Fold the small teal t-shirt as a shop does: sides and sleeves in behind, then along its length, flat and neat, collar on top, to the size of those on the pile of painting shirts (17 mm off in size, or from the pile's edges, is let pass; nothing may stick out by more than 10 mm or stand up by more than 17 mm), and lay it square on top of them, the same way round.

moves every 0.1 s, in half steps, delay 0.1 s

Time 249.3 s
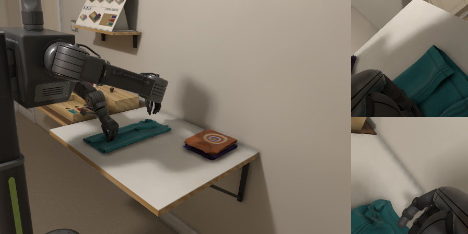C521 R479632602500600500549500587016t508525605i523553604m502553606r489551602l476554592e487574509 L436651552500600500417500556000t512456601i518460604m503461604r489462603l477460592e361583607

R456532520t502500500i498501501m501501500
R458536521
R463540520t502501500i498499500
R470544518i498499500e465518525
R475548516i498499500e466518523
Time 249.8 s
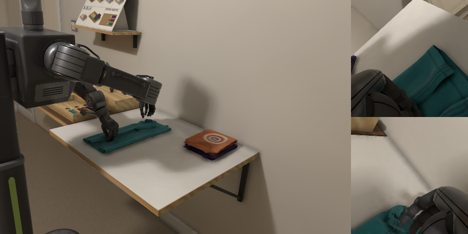C521 R471638606500600500549500587022t510522605i521557605m503556606r489556602l476558592e481578514 L436651552500600500417501556000t512456601i518460604m503461604r489462603l477460592e361583607

R484548515t501501500
R491544512i499500500
R496540509
R503528508503498499500t501500499i499500500
R507516509
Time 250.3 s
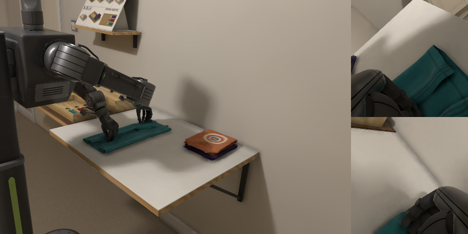C521 R468647609500600500549500587021t511523605i518556605m503556606r489556602l476558592e475582518 L436651552500600500417501556000t512456601i518460604m503461604r489462603l477460592e361583607

R514508514504498500500
R517502517505498498500
R520500520505498498500
R523500524506498496500m500500499
R525500524506498496500
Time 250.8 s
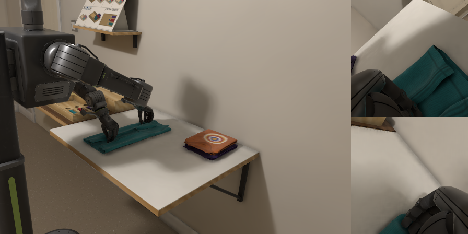C521 R470649612501600502547498588021t512522604i518556605m503555606r489556602l476558592e472582520 L436651552500600500417501556000t512456601i518460604m503461604r489462603l477460592e361583607

R526500527506496496500
R526500527507496498500
R526500527507496498500t501504499i500499499r500495500l500495500
R525500524508496497500t501509498i500496499m500498500
R524500522t501511497i500495499
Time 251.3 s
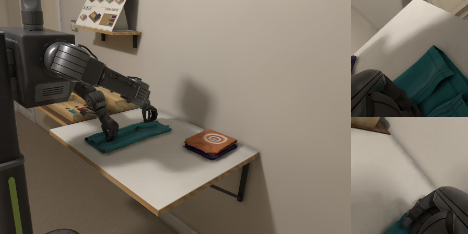C521 R475649618503600506545494589019t512523604i518555605m503555605r489555602l476556592e468582523 L436651552501600500417501556000t512456601i518460604m503461604r489462603l477460592e361583607

R520500520506498496500t501509498m500498500
R519500518t501504499r500498500l501498500
R518490515506498496500t500499501i500501501
R519476512508500495500t500496502r500498500l500498500
R519458505508500497500r500498500l500498500
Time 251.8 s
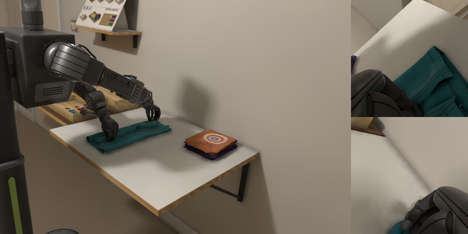C521 R479649622504599509544490589005t513533602i518550604m503552604r489550602l477551592e463581527 L436651552501600500417501556000t512456601i518460604m503461604r489462603l477460592e361583607

R518442496t500497501m500500501
R513428482497500501500t499495501i500502501m500501501r500501500l500501500e563466475
R512422464490500505500t499494501i500504501m500503501r500508500l500507500e573458465
R507428447486502508500m500503500e576458458
R506436434486502508500l500506500
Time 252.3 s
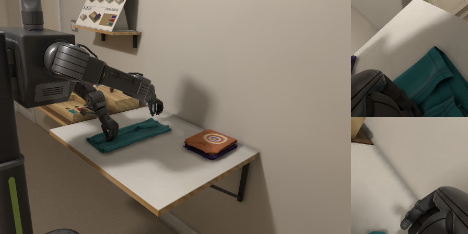C521 R483639622506599511544488589015t513526604i518553605m503553605r489551602l477552592e472577523 L436651552501600500417501556000t512456601i518460604m503461604r489462603l477460592e361583607

R505450425486504508500
R506460423487506506500
R505472425490506505500
R504478433492506505500
R502486449
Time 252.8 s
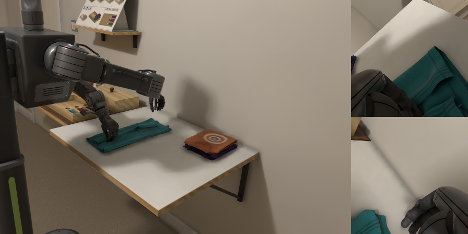C521 R484629608502600503546497588019t512524604i518555606m503555605r489556602l477558592e485572513 L436651552500600500417501556000t512456601i518460604m503461604r489462603l477460592e361583607

R501492468
hold
Li497520489
hold
hold
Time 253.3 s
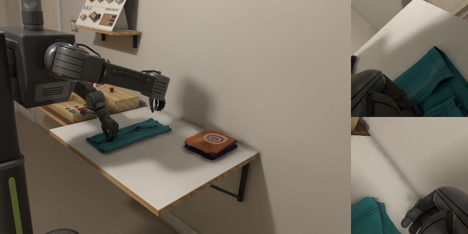C521 R484628602500600501548499588019t512524604i518555606m503555605r489556602l477558592e489571508 L436651552500600500417501556000t512456601i518460605m503461604r489462603l477460592e361583607

Li497520488
Lt507472479i497521488m502511494
hold
hold
hold
hold
Lt507472480
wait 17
R498494482500498500500 L498496499
R499488463500494500500 L499488497
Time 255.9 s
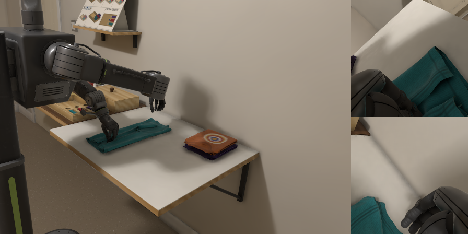C521 R484628602500600500548500588019t512524604i518555606m503555605r489556602l477558592e489571508 L436651551500600500417500556000t511454600i518461604m503463604r489462603l477460592e361583607

R498482444500490500500 L499476497m502510494
R497480435500488500500 L500468496
R496484447500490500500 L500472496
hold
hold
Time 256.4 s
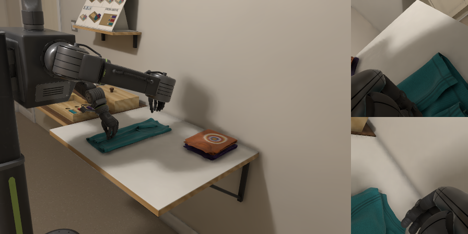C521 R484625593500600501543499590019t512524604i518555606m503555605r489556602l477558592e494570499 L436647551500600500417500556000t511454600i518461604m503462605r489462603l477460592e361582608

hold
Lt503495498i499506497m501500498r500496500l500496500
Lt502499501i500503497m500499499
Lt501498500i500505497m500500499l500497500
R498498493500498500500t500498500i500502500m500502500r500502500l500502500 L498496499t501497498
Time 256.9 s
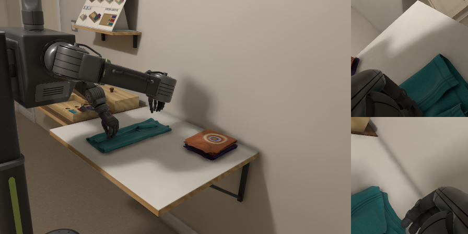C521 R484625592500600500542500591019t512524604i518555606m503555605r489556602l477558592e495570498 L436646551500600500417500556000t512454601i519459604m503460605r490459602l477457592e361581608

R498492471500494500500t500496500i500503500m500503500r500503500l500503500 L498486499t500505501i500501500m500497501r500495500l499495501
R496484443500488500500t500497500e525482450 L497472501t499519503i500489502m499487502r500490500l499490501
R494478419500484500500 L495462502500496500500t498528504i500480502m499484501r500481501l500485500
R492478403500480500500 L492458505500492500500t498528504i501481502m499483501r500486500
R486480394500478500500 L486458508500488500500i500489500m501489500
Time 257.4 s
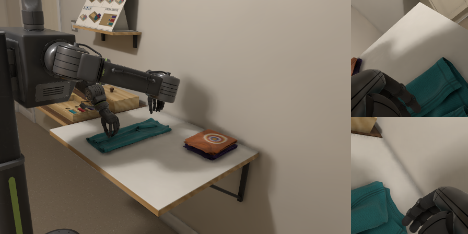C521 R483622584500600501537499593025t512520604i518558606m503558605r489559602l477561592e498568492 L436642552500600500417500555014t511473604i520445606m502447606r489444603l476444592e360580609

R483482391500476500500 L481458510500484500500t501506500i499496499r500497499l501495500
R478486389499474502500 L475460514500482500500i498499499
R472490387497472501500 L472464517500480500500t501500500
R466496385497470501500 L469466520500478500500i499500500
R461502387497470501500 L466470521500478500500
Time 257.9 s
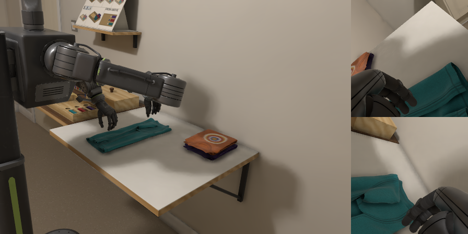C521 R480619563500600501521499598025t512520604i518558606m503558605r489559602l477561592e502565472 L432635554500600500411500546031t511483604i519439606m503439606r489439602l477437592e354577611

R455506391499468502500e496480409 L466472521500478500500t501499500i499501500m500500499
R448510399500468500500 L466474521500480500500
R443512408500466500500 L466476523500482500500
R439514417500468500500 L466478523500484500500
R435516429497468501500 L466480521500484500500
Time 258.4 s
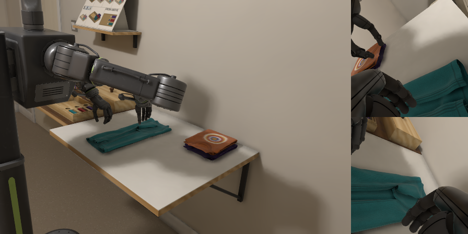C521 R471621543501600501500499600025t512520604i518558606m503558605r489559602l477561592e502562454 L426629559501600500405501533030t512482604i518440606m503439605r489439602l477437592e345575611

R433518439497470501500 L467482520502486501500
R434518449497470501500 L470484518502488501500e465478502
R437516457499472502500 L471486519500490500500
R441514463499476502500 L475488516500490500500
R449512470500478500500 L478490513500492500500
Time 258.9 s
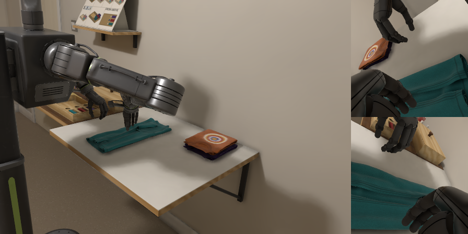C521 R459624532500600500480500598025t512520604i518558606m503558605r489559602l477561592e500562446 L420626563501600500403501524030t512482604i518440606m503439605r489439602l477437592e337572612

R463508480 L484492509
hold
hold
hold
hold
hold
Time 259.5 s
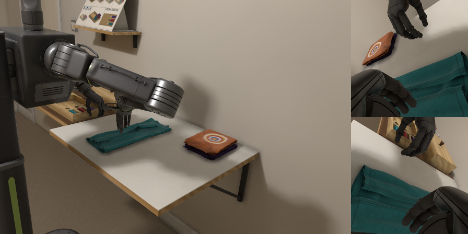C521 R454626529500600500472500596025t512520604i518558606m503558605r489559602l477561592e500564446 L418625565501600500402500521030t512482604i518440606m503439605r489439602l477437592e333570611

R498490499e501488503 L498490499e502490501
R498474499e501472503 L498474499e502476501
R498454499e502454501 L498454499e502458501
R498438499e500442500 L498438499e502446501
R499432497e501438498 L498432499e502438501
R499434497e500438500 L499436497e502440501
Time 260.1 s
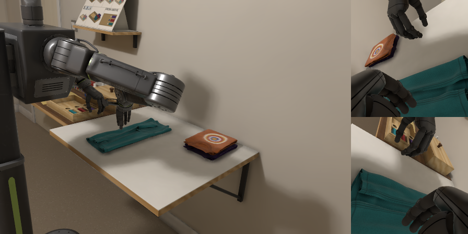C521 R454620529500600500472500596025t512520604i518558606m503558605r489559602l477561592e500558446 L418619565500600500402500521030t512482604i518440606m503439605r489439602l477437592e333565611

R498438499e500440500 L499440497e502442501
R498442499e499442502 L499444497e502442501
R498452499e499446502 L498450499e503446499
R498468499e499460502 L498466499e503460499
hold
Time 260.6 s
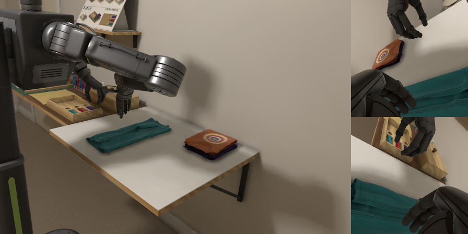C521 R454608529500600500472500596025t512520604i518558606m503558605r489559602l477561592e500547446 L418608565501600500402500521030t512482604i518440606m503439605r489439602l477437592e333553611

hold
hold
hold
R494506498499506502500t500499500i500501500m500501500 L497508497498492499500t500501500i500499500m500499500r500499500l500499500
R491516496501514503500t500497500i500503500m500503500r500503500l500503500 L497518492498486499500
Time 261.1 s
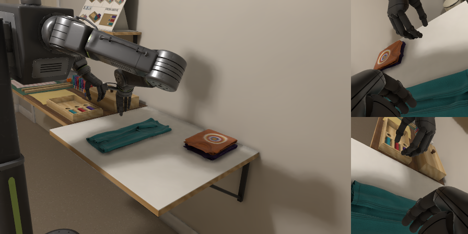C521 R454607529500600500472500596025t512520604i518558606m503558605r489559602l477561592e500544446 L418606565500600500402500521030t512482604i518440606m503439605r489439602l477437592e333550611

R484526496503522503500 L493528489496478499500
R482534496503526503500 L492534486497474497500
R478538496505530504500 L491540484497470497500
R476544495505534504500 L491544484497468497500
R474548495505536504500 L490548481495464496500
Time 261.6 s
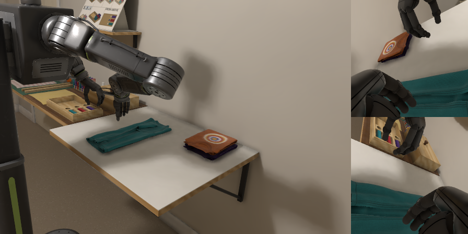C521 R451612529498600502487498599031t512518604i518561606m503561605r489562602l477564592e498549446 L417612563502600498400502506032t512483604i518439606m503438605r489438602l477437592e332556609

R472552494504540506500 L490552481495462496500
R472552494504540506500 L491554479496460494500
R471554493504542506500 L490556481496458494500
R471554493505542504500 L489556479496458494500
R471554493505544504500 L489556479495458496500
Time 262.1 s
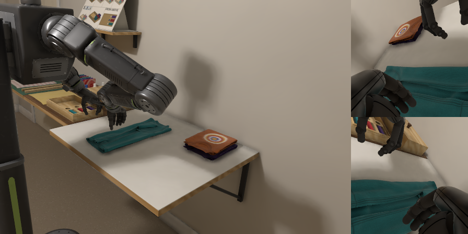C521 R446623528495600505514495599031t512517604i518561606m503561605r489562602l477564592e494561446 L415622559505600496402504480032t512483604i518439606m503438605r489438602l477437592e331567603

R471554493505542504500e460564509 L489556479495460496500e498552459
R471554493504542506500e460562510 L489556479495460496500e500550460
R472552494504540506500 L490554481496462494500
R472550494505538504500 L490552481496462494500
R474546495505536504500 L492546482495466496500
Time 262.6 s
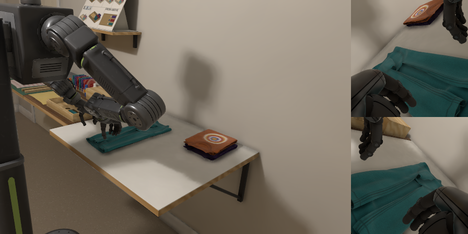C521 R440633527493599510541494591031t512517604i518561606m503561605r489562602l477564592e486574448 L414633555510599494411506454032t512483604i518439606m503438605r489438602l477437592e330577595

R476542495503532503500 L491544484497468497500
R481538495503530503500 L493538485497472497500
R482532496503524503500 L494532487497476497500
R486522497501516503500 L495522492499484497500
R493512497
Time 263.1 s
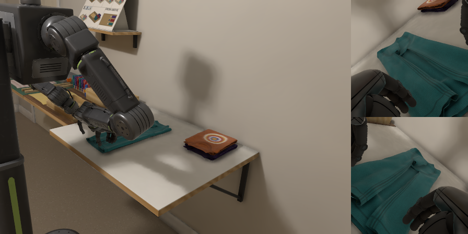C521 R436641527493599514559493580031t512517604i518561606m503561605r489562602l477564592e478583448 L413641553513599494422507438032t512483604i518439606m503438605r489438602l477437592e330584588

R496504499500504500500 L497504497500496500500
hold
hold
hold
R498506499 L501506498
R498514499 L501514496
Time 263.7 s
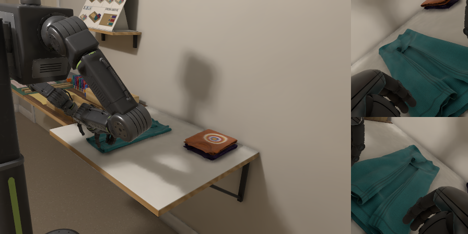C521 R436642527493599514561493579031t512517604i518561606m503561605r489562602l477564592e476584449 L412642552514599494424507435032t512483604i518439606m503438605r489438602l477437592e330586586

R498522499 L501522496
R498526499 L504526495
R498528499e497506507 L504530495
R497530501e496506509 L504530495
R497528501 L502528494
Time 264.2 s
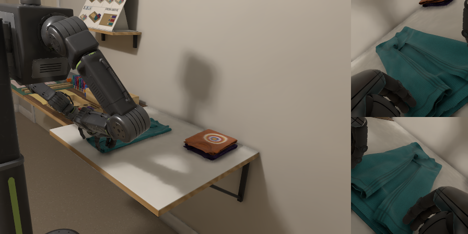C521 R436647527494599514561493579031t512517604i518561606m503561605r489562602l477564592e475585449 L413647552514599494424507435032t512483604i518439606m503438605r489438602l477437592e330587585

R497524501 L502524494e510506495
R498516499 L501516496
hold
hold
R499502497 Lm500500501
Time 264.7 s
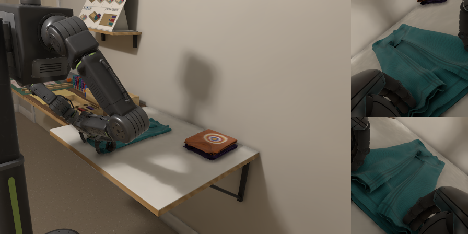C521 R436650527494599514561493579031t512518604i518561606m503561605r489562602l477564592e475586450 L414651551514599494424507435032t512483604i518439606m503438605r489438602l477437592e332588584

Ri500500499m500501500
Lt501500500
Rt501503500i500496499m500498500r500497500l500498500 Lt501497500i500503499m500502500r500503500l500501500
R502502501t501505500i500496500m500496500r500495500l500495500 L500502500t500495500i500506500m500505500r500505500l500503500
R503502503r500495500 L503502503i500505500r500505500
R504500506t500504500i500497500m500496500r500495500l500495500 L505502504t500496500i500504500m500504500r500505500l500503500
R505500508t500504500i500496500m500496500r500495500l500495500 L506502507t500496500i500505500m500504500r500505500l500504500
R507500509m500497501r500495500l500495500 L508502507t500496500i500505500m500504500r500505500l500504500
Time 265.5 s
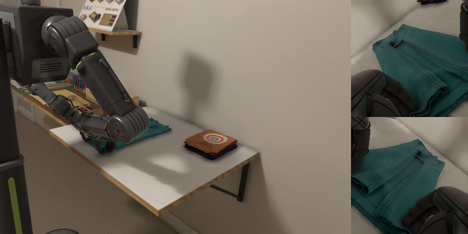C521 R436651527494599514561493579022t513522604i518557605m503558604r489556602l476558592e475586450 L414651552514599494424507435022t513478604i518444605m503443605r489443602l477440592e332588584

R507500509t500504500i500497501m500497501r500495500l500494500 L508502507t500496500i500505500m500504501r500505500l500505500
R507500509t500504500i500497501m500497501r500495500l501494500 L508502507t500496500i500505500m500503501r500505500l500506500
R505502508t500504500i500496500m500496501r500495500l501494500 L508502507t500496500i500505500m500503501r500505500l500506500
R505502508t500504500i500494500m500496501r500494500l500494500 L508502507t500495500i500505500m500504501r500505500l500506500
R506502507t500505500i500495500m500496501r500494500l500494500 L508502507t500495500i500505500m500503501r500505500l500506500
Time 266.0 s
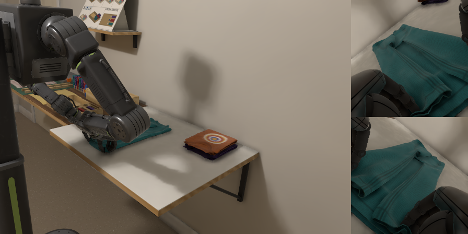C521 R437650529494599514561493579010t513528605i518550605m503550605r489548602l477549592e475586451 L416651553514599494424507435009t513473605i518452605m503451604r489451602l477448592e333588584

R504502506t500505500i500495500m500496501r500494500l500494500 Lt500494500i500505500m500503501r500505500l500506499
Rt500506500i500494500m500496501r500494500l500494500 Lt500493499i500505499m500504500r500506500l500506499
Rt500507499i500495499m500496500 Lt500496499i500506499m500504501r500506500l500506500
Rt500508499i500494498m500495500 L502504501m500504500l500505500
Rt500504499i500494498m500495500 Lm500505500
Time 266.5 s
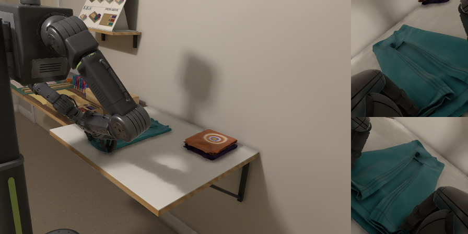C521 R438650530494599514561493579001t513530606i518544606m504544605r489539603l476540592e475586452 L417650554514599494424507435003t513472606i518457606m503457605r489460603l476457592e334588585

Rt501513496i499494498m500498499 Lt500484496i499505498m500502499
Rt503530487i498485494m500494496 Lt502468487i498513494m501505497
Rt505542475i497478489m501491494 Lt505456475i497520489m501509494
Rt507544471i499475487m501489494 Lt506455472i497523487m501511494
Rt508544471
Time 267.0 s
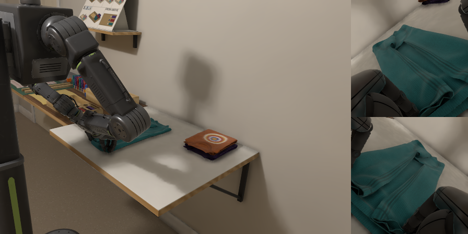C521 R438650530494599514561493579000t511532606i515544606m502542605r489539602l476540592e475586452 L417650554514599494424507435000t513471606i517459605m504459605r489462602l477460592e334588585

hold
Lt506456472i497524486
R500502500i498475486 L498502499
R504492506 L503492503
R509478510 L507480509
R515464516501500498500 L513464516
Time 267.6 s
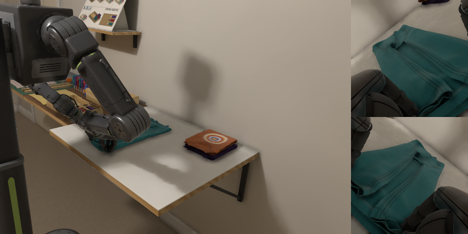C521 R438650530494599514561493579000t513533605i518544606m505542605r489539602l476540592e476586452 L417650554514599494424507435000t513470605i518458606m503460605r489462602l477460592e334588585

R518452520 L516452519501500498500
R520444520e524482511 L520444520e512482524
R523438524503500499500e527478514 L523440524503500499500
R527434530 L526434527503500499500
R529434530 L527434530
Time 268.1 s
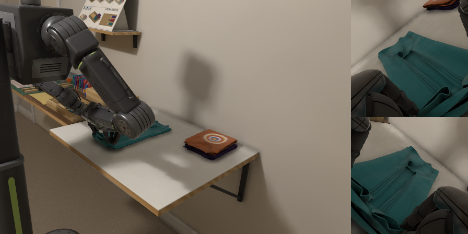C521 R442641534494599514561492579000t513534605i518544606m505542605r489539602l476540592e479583453 L421642558514599494424507435000t513469605i518458606m503460605r489462602l477460592e335585588

R521450523 L522450521
L512470513
hold
hold
hold
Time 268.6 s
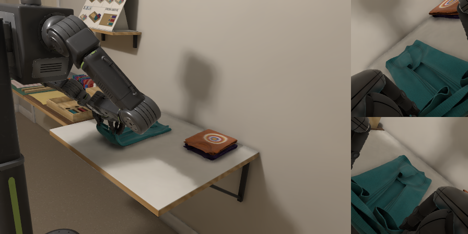C521 R446633539494599515561492579000t513534605i518544606m505542605r489539602l476540592e482581455 L425633562515599495424508435000t513469605i518458606m503460605r489462602l477460592e338583592

hold
hold
R512478513 L511476511
R524454526 L523454524
R539434538 L537434538
R546426547e534466534 L545426545e534470534
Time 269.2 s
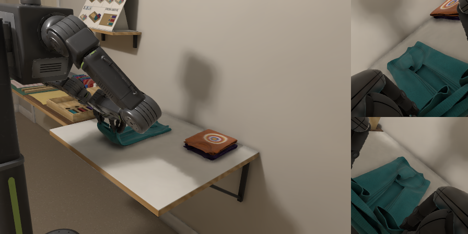C521 R447630540494599515561492579000t513534605i518544606m505542605r489539602l476540592e483580456 L426630563515599495424508435000t513469605i518458606m503460605r489462602l477460592e339582593

R550422553t506542472 L551422551e541466539
R554422556497500501500 L554422556497500501500
R560422563 L558422560497500503500
R563424566497500503500 L563424566497500503500
R569432571497500503500 L568432570497500503500
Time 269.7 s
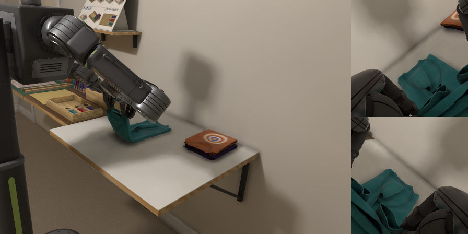C521 R458616550494599514561493579000t513534605i518545606m505542605r489539602l476540592e490573463 L436616574514599494424507435000t513469605i518458606m503460605r489462602l477460592e346576600

R572442574496500505500 L571442574497500503500
R575462578496500505500e520464550 L574464577497500503500e554466522
R575484579496500505500e513472552 L575484578497500503500
R575510579e504482551 L575512578495500502500
R574532577497500503500 L572532576495500502500
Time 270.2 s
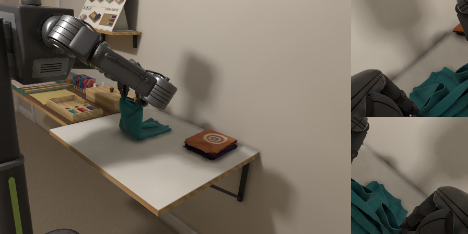C521 R472607565491599511561497579000t513534605i518545606m505542605r489539602l476540592e494566473 L450607588511599492424503435000t514469605i518458606m503460605r489462602l477460592e356570604

R571550572497500503500 L569552573497500503500
R568564568497500503500 L564564569497500503500
R562572562497500503500 L560572563497500503500
R555576557 L554576556497500503500
R549578551497500503500 L547578550497500503500
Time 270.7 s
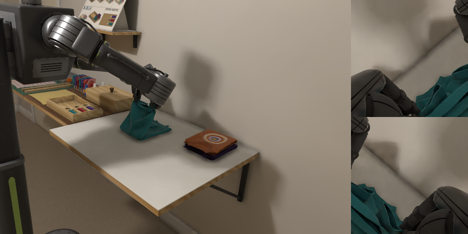C521 R486616580488599507561502579000t513534605i518545606m505542605r489539602l476540592e492566483 L463616602508599488424498435000t514468605i518457606m503462604r489462602l477460592e366569603

R544574542 L541574543
R530554528 L527554530499500502500
R516532515 L513532516
hold
hold
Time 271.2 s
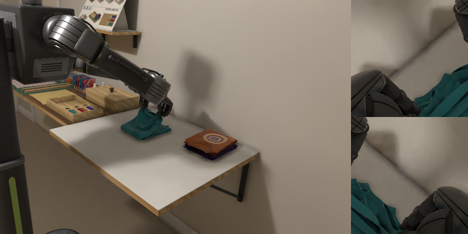C521 R494628588486599506561504579000t513534605i518545606m505542605r489539602l476540592e488569492 L471628610506599486424495436000t514468605i518457606m503462604r489462602l477460592e375571599

hold
hold
hold
hold
hold
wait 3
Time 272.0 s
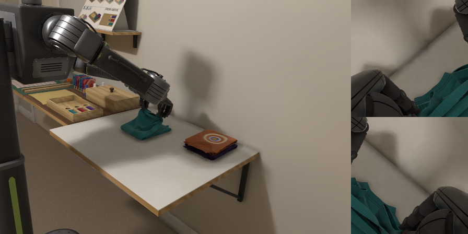C521 R494629588486599506561504579000t513534605i518545606m505542605r489539602l476540592e488569492 L471629610506599486424496436000t514468605i518457606m503462604r489462602l477460592e376571598

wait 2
R509520510499500502500 L509520510497500501500
R518542520497500503500 L518542520
R526558527 L526558527497500503500
R528564528497500503500 L526562527497500503500
R525560524497502503500 L524560526
R522556521 L519556522499498502500
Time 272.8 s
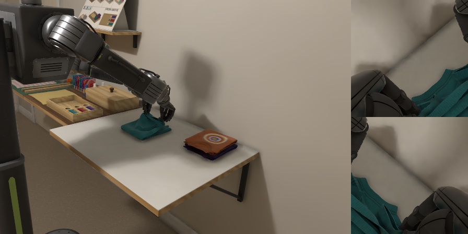C521 R497636592484599504561506579000t513534605i518545606m505542605r489539602l476540592e484570498 L475636614504599484424493436000t514468605i518457606m503462604r489462602l477460592e382572595

R519548518 L516550519499498502500
R515542516497500501500 L513542516
R509528510 L509528510499500502500
R504514506500500500500
R500504500
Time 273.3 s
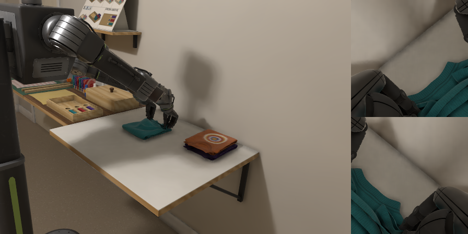C521 R501646596482598502561509579000t513534605i518545606m505542605r489539602l476540592e476571509 L478646618503598482424491436000t514468605i518457606m503462604r489462602l477460592e394572587

hold
hold
hold
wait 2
L495496496
R495496496
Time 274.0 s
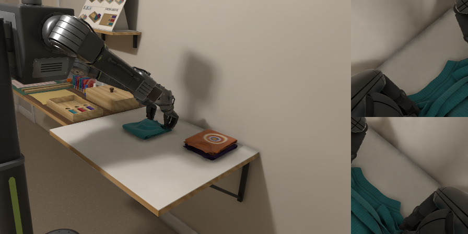C521 R501647596483598503561509579000t513534605i518545606m505542605r489539602l476540592e475571510 L479647618503598483424491436000t514468605i518457606m503462604r489462602l477460592e395571586

hold
L495496496
hold
hold
hold
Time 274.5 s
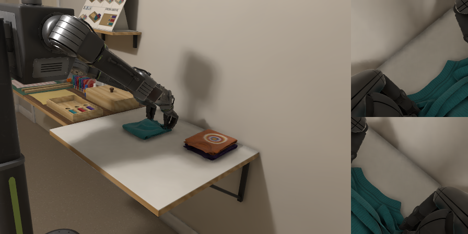C521 R501647596483598503561509579000t513534605i518545606m505542605r489539602l476540592e475571510 L479647618503598483424491436000t514468605i518457606m503462604r489462602l477460592e395571586

hold
hold
Rt505539475i498477488m499490494r500501500l500502500 Lt505461476i497524487m501506496r500498500l500499500
Rt502521489i499491496m499500498r500507500l498509501 Lt502478489i499509496m500496499r499491501l498493501
Rt500497498i500509500m499511500r499515501l499516501 Lt499503498i500492499m500485501r498483500l499482501
Rt498485500i500513500m498515501r500519500l500519500 Lt499514500i499489499m500482502r499482500l500481500
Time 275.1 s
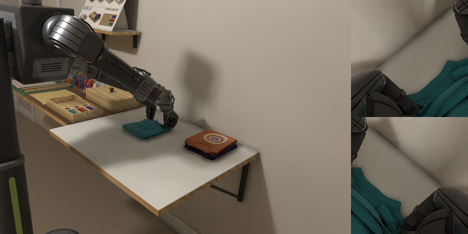C521 R501647596483598503561509579000t514535605i518546606m506544605r489543602l475545593e475571510 L478647618503598483424491436000t514466604i519454606m503459603r489456603l475456592e394572586

Rt499482500i500516499m498516500l502513499 Lt499518501i499485499m501484502r501488500
Ri500509499m498509500r501508499 Lm500489501r502493500l501493499
R497498497t500495500i500503499m499503500l501503499 Lt500505500i500495500m500495500l501497500
Ri500499500 Lt499500500
Lt500499500i500501500
